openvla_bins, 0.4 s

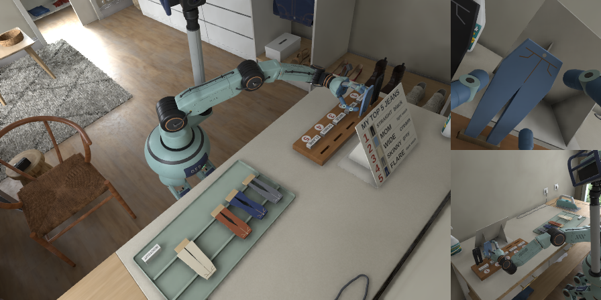R 575 -221 1262, 61 54 -59, -79 49 -37, 85, tips 0 -51 147, 44 26 147, -44 25 147. Base. Camera 1001, -15 -66 -74

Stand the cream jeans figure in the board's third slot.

115 109 124 125 117 115 153 128 128 128 128 128 128 128 128 128 128 128 128
